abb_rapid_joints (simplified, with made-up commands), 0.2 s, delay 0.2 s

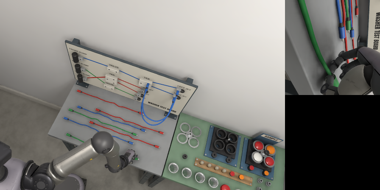R joints 129 43 -43 118 -23 51 -30, 280 -521 2, -8 -52 -85, 99 -16 0, 0, tips 14 31 90, 18 46 91, 5 37 54, -8 34 49. Torso joints 845. Base. Camera -23 -455 1443, 45 -3 -89, 15 -98 11
MoveAbsJ [129.4,42.9,-43.0,118.0,-22.8,50.9,-30.4], v10, fine, tool0;
g_MoveTo 0.0;
Set_thumb [14.4,31.1,89.8];
Set_index [17.9,45.8,91.1];
Set_middle [5.5,36.7,54.1];
Set_ring [-8.2,34.1,48.6];
Set_torso [845.2];
Set_base [0.0,0.0,0.0];

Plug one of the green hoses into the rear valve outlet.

MoveAbsJ [130.6,42.4,-44.6,117.7,-25.2,49.5,-29.4], v40, fine, tool0;
Set_thumb [16.2,44.1,82.8];
Set_index [17.8,33.8,84.0];
Set_middle [5.5,37.7,52.5];
Set_ring [-8.2,34.9,47.8];
Set_base [0.0,-0.2,0.0];
